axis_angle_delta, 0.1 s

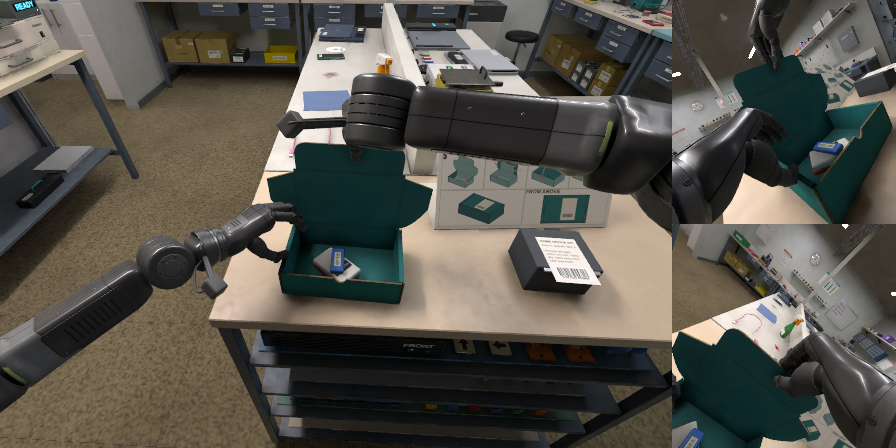R 592 -3 254, 38 -2 -93, 92 10 37, 0, tips 15 38 125, 21 54 126, 4 52 126, -13 51 122, -28 52 110. L 519 115 97, 38 -55 -74, -61 46 -65, 45, tips 15 -18 122, 21 -78 125, 4 -78 125, -12 -79 122, -27 -81 109. Base. Head 3 42. Camera 82 5 551, 73 4 -68, 5 -100 0

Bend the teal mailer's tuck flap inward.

right position: 0.1 0.0 -0.1; rotation: -0.52 0.83 -0.20 0.1; gripper: 0.0; thumb: 0.4 3.2 -1.6; index: -0.1 -1.4 -0.8; middle: 0.1 -0.8 -0.5; ring: 0.0 -0.3 0.0; little: 0.0 -0.2 -0.1
left position: -0.1 0.0 -0.9; rotation: 0.67 0.72 -0.16 0.5; gripper: 6.0; thumb: -0.3 1.4 -0.1; index: 0.0 0.0 0.0; middle: 0.0 -0.1 0.0; ring: 0.0 0.0 0.0; little: 0.0 0.0 0.0
base: 0.0 0.0 0.0
